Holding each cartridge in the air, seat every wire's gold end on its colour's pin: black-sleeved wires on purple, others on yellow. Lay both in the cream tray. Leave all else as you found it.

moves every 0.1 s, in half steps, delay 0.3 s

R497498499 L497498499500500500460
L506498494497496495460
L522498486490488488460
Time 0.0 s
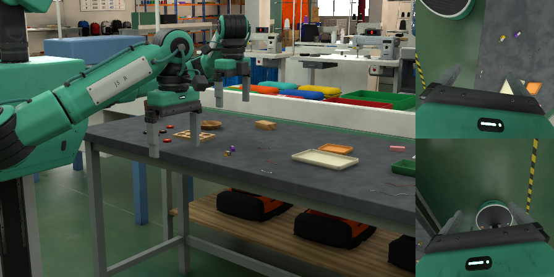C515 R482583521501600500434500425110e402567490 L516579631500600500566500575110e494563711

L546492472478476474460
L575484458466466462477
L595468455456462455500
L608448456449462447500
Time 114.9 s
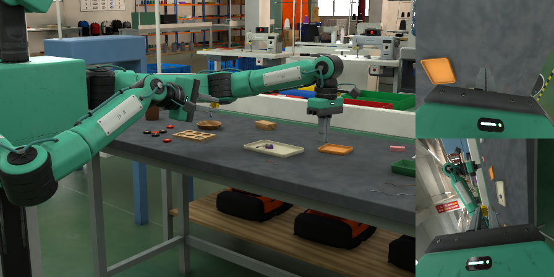C515 R503573604575526561480597483016e409589501 L581606633496600496423495437002e508573685

L386438491488500518500
L385438489486500519500
L385440489486502519500
L385440489488502518500
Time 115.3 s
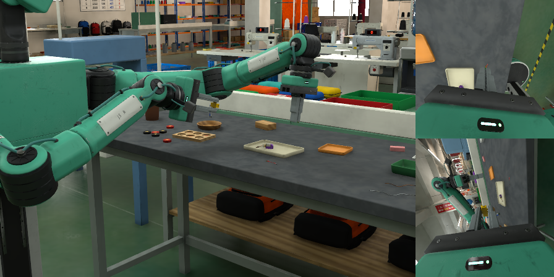C515 R503573604575526561480597483016e409589501 L558591631487598488424482438002e503571696

L385440489488500518500
L384442487487500516500
L384446483488502515500
L384458473490502514500
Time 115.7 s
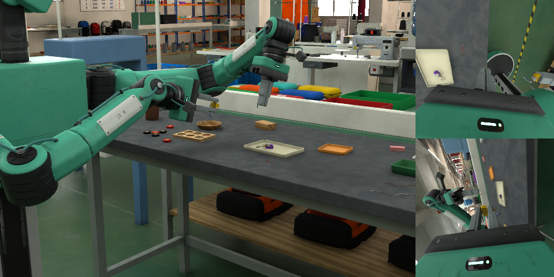C515 R503573604575526561480597483016e409589501 L534578628475595479426467441002e498570705

L388476463492500513500
L416508455492500510500e496500505
L446536450e503504498
L473540458498500504500e507506493
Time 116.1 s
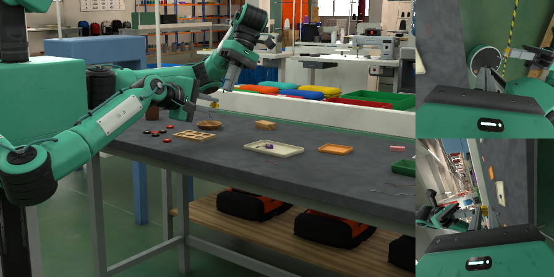C515 R503573604575526561480597483016e409589501 L509567624466589471430455444002e495568710

L488528474e506506494
L494512487e502502496
hold
hold
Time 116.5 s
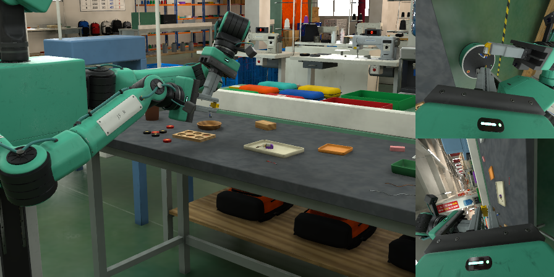C515 R503574604575526561480597483016e409589501 L497571616462587469432451446002e495569710

hold
hold
hold
hold
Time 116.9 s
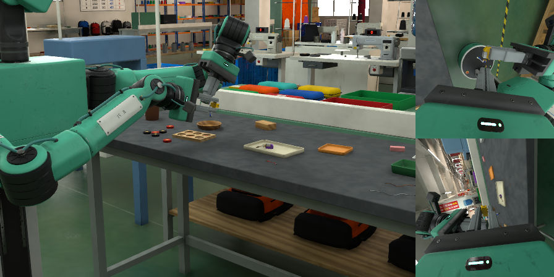C515 R503573604575526561480597483016e409589501 L496574613462587468432450446002e495569710

hold
hold
hold
hold
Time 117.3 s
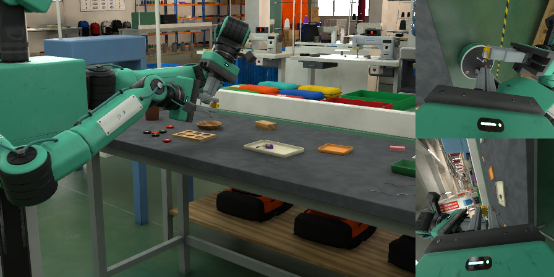C515 R503573604575526561480597483016e409589501 L496574613461587468432450446002e495569710

hold
hold
hold
hold
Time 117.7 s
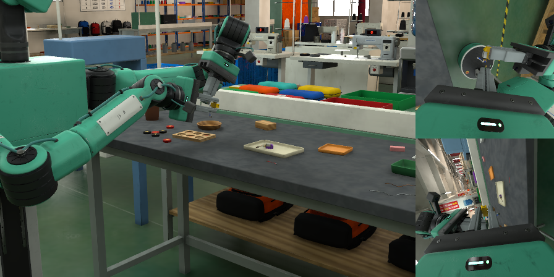C515 R503573604575526561480597483016e409589501 L496574613461587468432450446002e495569710

hold
hold
hold
L502498499
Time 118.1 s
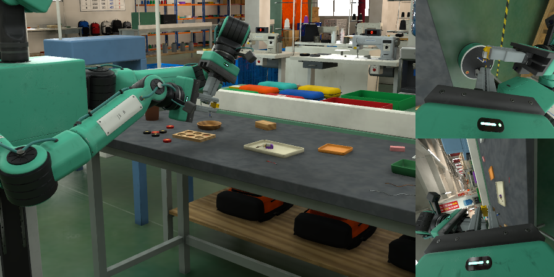C515 R503573604575526561480597483016e409589501 L496574613461587468432450446002e495569710

L507498496
L506498494
L501498494
L501498494
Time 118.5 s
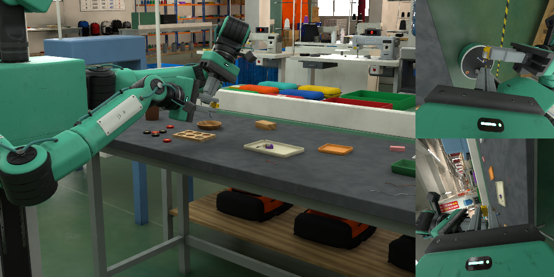C515 R503573604575526561480597483016e409589501 L496574613462587468432450446002e495569710

L501498494
L501498494
L503498493
L503498491
